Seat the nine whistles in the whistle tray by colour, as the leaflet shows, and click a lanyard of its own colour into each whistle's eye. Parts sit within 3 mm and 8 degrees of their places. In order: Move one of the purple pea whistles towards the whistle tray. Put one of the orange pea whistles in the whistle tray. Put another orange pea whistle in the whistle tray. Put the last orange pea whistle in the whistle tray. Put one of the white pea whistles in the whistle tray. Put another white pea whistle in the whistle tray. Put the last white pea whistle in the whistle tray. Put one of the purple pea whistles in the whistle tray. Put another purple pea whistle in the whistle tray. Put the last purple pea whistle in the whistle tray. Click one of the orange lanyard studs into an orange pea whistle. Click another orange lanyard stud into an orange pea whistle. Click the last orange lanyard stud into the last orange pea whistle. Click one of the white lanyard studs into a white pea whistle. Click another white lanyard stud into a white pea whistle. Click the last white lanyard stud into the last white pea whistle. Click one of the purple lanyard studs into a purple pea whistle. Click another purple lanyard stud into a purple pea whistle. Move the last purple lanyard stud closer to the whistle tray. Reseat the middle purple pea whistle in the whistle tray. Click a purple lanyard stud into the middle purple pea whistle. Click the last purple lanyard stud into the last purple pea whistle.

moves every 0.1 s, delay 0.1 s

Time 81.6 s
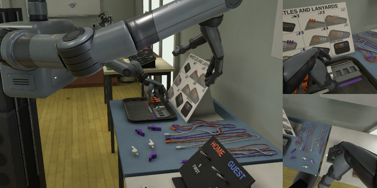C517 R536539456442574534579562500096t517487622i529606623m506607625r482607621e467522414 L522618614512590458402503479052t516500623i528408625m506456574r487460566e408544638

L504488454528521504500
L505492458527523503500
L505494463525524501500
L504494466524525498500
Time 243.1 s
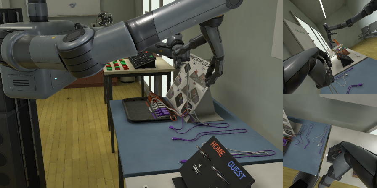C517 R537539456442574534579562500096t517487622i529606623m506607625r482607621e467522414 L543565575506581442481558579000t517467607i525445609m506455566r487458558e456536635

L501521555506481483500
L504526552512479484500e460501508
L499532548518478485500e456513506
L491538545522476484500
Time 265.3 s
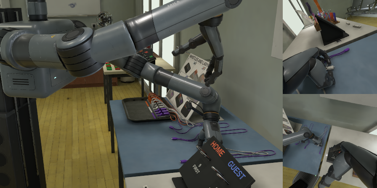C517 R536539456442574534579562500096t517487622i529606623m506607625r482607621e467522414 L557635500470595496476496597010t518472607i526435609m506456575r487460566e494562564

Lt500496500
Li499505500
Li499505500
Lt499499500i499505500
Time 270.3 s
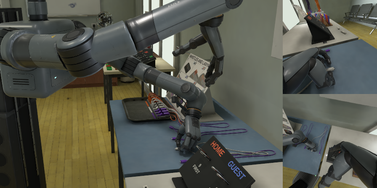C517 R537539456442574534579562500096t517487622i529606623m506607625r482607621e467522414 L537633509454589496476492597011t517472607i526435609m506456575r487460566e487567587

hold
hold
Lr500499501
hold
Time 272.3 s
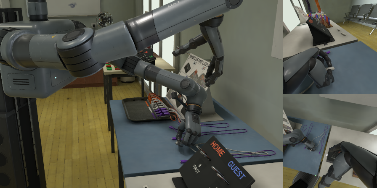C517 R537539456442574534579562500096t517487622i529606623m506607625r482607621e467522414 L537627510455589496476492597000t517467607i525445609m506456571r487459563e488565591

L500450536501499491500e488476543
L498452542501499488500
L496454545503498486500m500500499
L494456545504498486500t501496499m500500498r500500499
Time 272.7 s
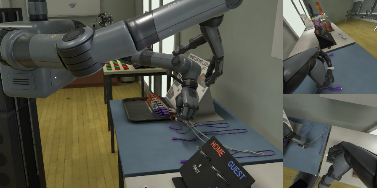C517 R537539456442574534579562500096t517487622i529606623m506607625r482607621e467522414 L538605524468595497473494596000t517467607i525445609m506456569r487459561e483554609

L494456545504497484500i500505498r500500498
L493457545505497484500m500499498
L494457546507497483500
L495458545507497483500t501495498r500499499
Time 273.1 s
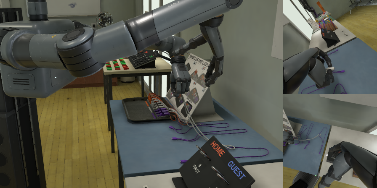C517 R537539456442574534579562500096t517487622i529606623m506607625r482607621e467522414 L536586544492600502467495594000t517467608i525446610m506456567r487458559e469539628

L496461543506496484500
L498465540506496485500
L498472535505498487500e458415488
L496478531504498489500e461423477
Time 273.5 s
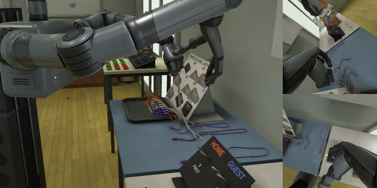C517 R537539456442574534579562500096t517487622i529606623m506607625r482607621e467522414 L536568564518598512460496592000t517467608i525446610m506455566r487458558e449512635

L496481533504497489500t501497499i500503498e462442475
L493490543504496487500m500501501r500501501
L491503554503496484500r500501502
L500516556502495482500t501496498
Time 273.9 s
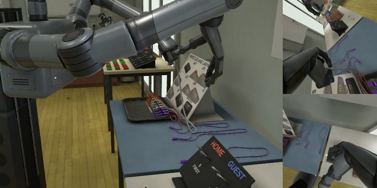C517 R537539456442574535579562500096t517487622i529606623m506607625r482607621e467522414 L534561579535592519456498590000t517467608i525446610m506455566r487458558e432484625

L512529552502495483500i500504497
L515541547502495484500t501495498m500500499r500500499e523498497
L511548540501495484500e531504501
L497552532501495484500m500499499r500499498e529514508
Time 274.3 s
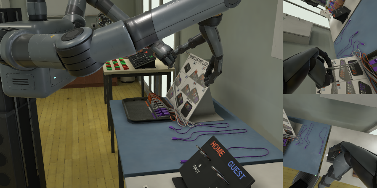C517 R536539456442574534579561500096t517487622i529606623m506607625r482607621e467522414 L536569600554581524451507587000t517467608i525446609m506456567r487458560e430481622

L482556523502495484500e525524515
L472557516502494485500
L468556511502493486500
L467556507503494487500
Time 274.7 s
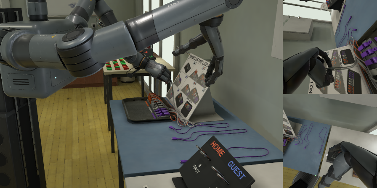C517 R536539456442574534579561500096t517487622i529606623m506607625r482607621e467522414 L532595613571564531447519583000t517467608i525446609m506455566r487458558e440491628

L470554504503495490500
L477546502502496493500
L485536500502497495500
L493522499
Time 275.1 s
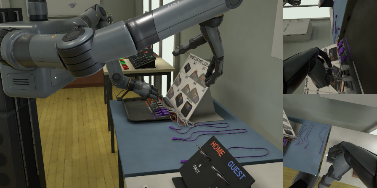C517 R537539456442574534579562500096t517487622i529606623m506607625r482607621e467522414 L520617616577551539444524579000t517467608i525446609m506455566r487458558e442513638

L497512499
L500504499500500500500
L500501499
hold
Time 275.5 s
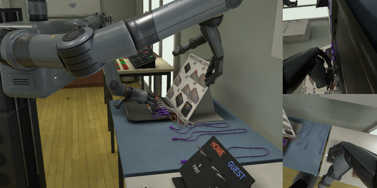C517 R537539456442574534579562500096t517487622i529606623m506607625r482607621e467522414 L518624616578549540444524579000t517467608i525446609m506455566r487458558e441521639

Lt501497499i500503499
Lm500501501r500501502
Lm500501502
Lr500501502
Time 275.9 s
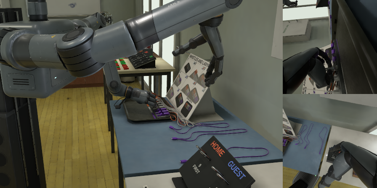C517 R536539456442574534579562500096t517487622i529606623m506607625r482607621e467522414 L518624616577549540444525579000t517467608i525445610m506456566r487458559e441521639

Lm500500502
hold
L500499500
L501499499500499499500
L502499498500498499500
L501500498
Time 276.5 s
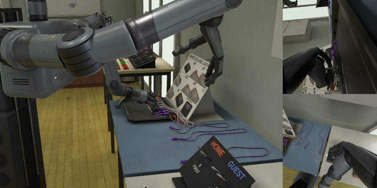C517 R536539456442574534579562500096t517487622i529606623m506607625r482607621e467522414 L518624616578548541443525579000t517467608i525445610m506456569r487459560e441521639

L501502499
L500503499
L500504500
L500504500
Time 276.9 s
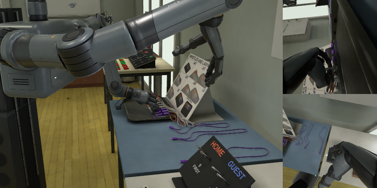C517 R537539456442574534579562500096t517487622i529606623m506607625r482607621e467522414 L519624615577548542443525578000t517467608i525445610m506456569r487459560e442522639

L499504500
L499504500
L500503500
L500503500
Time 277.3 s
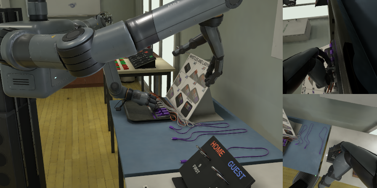C517 R537539456442574534579562500096t517487622i529606623m506607625r482607621e467522414 L519626615577548542442525578000t517467608i525445610m506456569r487459560e441524639

L499502500
L498502500
L499501500i500504498r500500501
Li500504497m500500499
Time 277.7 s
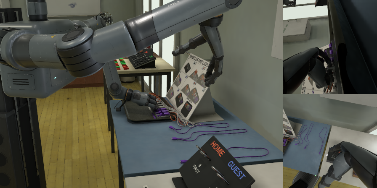C517 R536539456442574534579562500096t517487622i529606623m506607625r482607621e467522414 L518626615577548542443525578000t517467608i525445610m506456569r487459560e441525639

L500498500t502496498r500500499
L500496500i500505497m500500498
Lr500499498
Lt501498499i500503498
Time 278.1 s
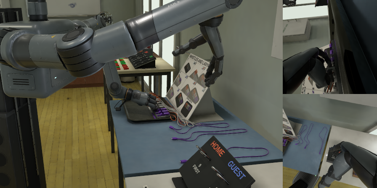C517 R536539456442574534579562500096t517487622i529606623m506607625r482607621e467522414 L518626615577548542442525578000t517467607i525445610m506456568r487459560e441524639

Lm500500501r500500501
hold
hold
hold
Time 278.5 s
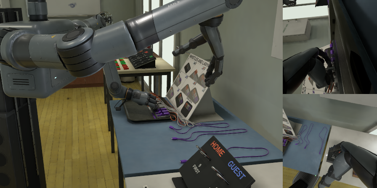C517 R537539456442574534579562500096t517487622i529606623m506607625r482607621e467522414 L518625615577548542442525578000t517467607i525445609m506456567r487458560e441524639

hold
hold
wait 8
Li500504498
hold
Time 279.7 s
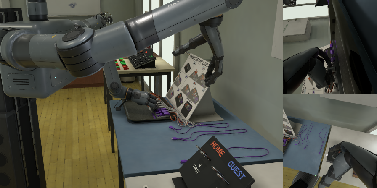C517 R537539456442574534579562500096t517487622i529606623m506607625r482607621e467522414 L518625615577548542442525578000t517467607i525445609m506456568r487458560e441524639

Lt501497499
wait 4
Lt501496499m500500499r500500499
hold
hold
